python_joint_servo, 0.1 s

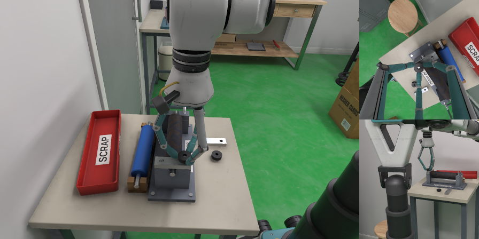R joints 68 31 -78 115 73 -98 153, 498 -39 117, 0 0 -100, 31 -95 0, 26, tips 0 -20 200, 16 10 200, -17 9 200. Torso joints 451. Camera 569 295 468, -14 -79 -60, -99 14 3
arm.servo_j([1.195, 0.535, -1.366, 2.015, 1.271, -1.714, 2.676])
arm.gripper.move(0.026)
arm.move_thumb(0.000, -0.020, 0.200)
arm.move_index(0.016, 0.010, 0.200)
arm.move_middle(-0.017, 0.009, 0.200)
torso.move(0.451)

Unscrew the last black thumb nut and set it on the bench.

arm.servo_j([1.216, 0.539, -1.390, 2.015, 1.285, -1.693, 2.352])
arm.gripper.move(0.009)
arm.move_thumb(0.000, -0.010, 0.196)
arm.move_index(0.002, 0.001, 0.194)
arm.move_middle(-0.003, 0.002, 0.194)
